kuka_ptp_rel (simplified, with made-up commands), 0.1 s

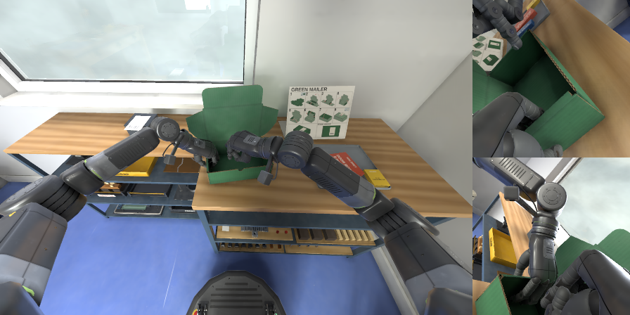R joints 55 33 -51 116 52 -51 8, 487 19 130, 30 37 -88, 45 76 47, 0, tips 21 44 80, 17 47 124, 6 44 74, -10 40 66, -23 39 60. L joints 70 38 -65 88 90 -65 -45, 532 115 29, 10 1 -99, -11 99 0, 3, tips 16 -40 122, 20 -58 125, 4 -58 125, -12 -59 121, -28 -57 109. Torso joints 232. Base. Head 0 42. Camera 125 0 519, 68 0 -74, 0 -100 0

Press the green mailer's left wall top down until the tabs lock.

R: PTP_REL {A1 -3.81, A2 -3.38, A3 0.43, A4 1.36, A5 -9.33, A6 -0.99, A7 5.20}
L: GRIP(0.0)
